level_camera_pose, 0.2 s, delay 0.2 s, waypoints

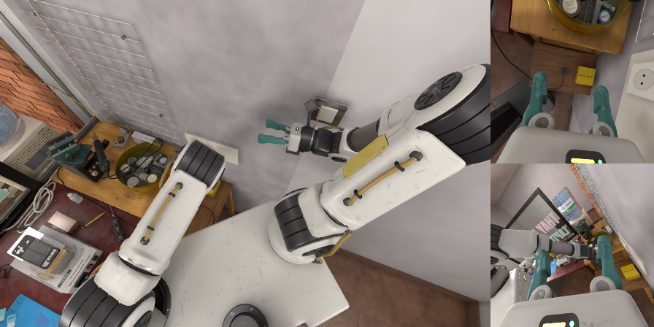R 57 501 375, -95 7 30, 30 39 87, 72. L -239 848 408, -43 88 20, 42 -1 91, 72. Camera 1246, 0 88 48, 100 0 0
R514625344405507530530539587072 L440712352457588520542499591072

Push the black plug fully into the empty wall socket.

L443716352450584521538500592072
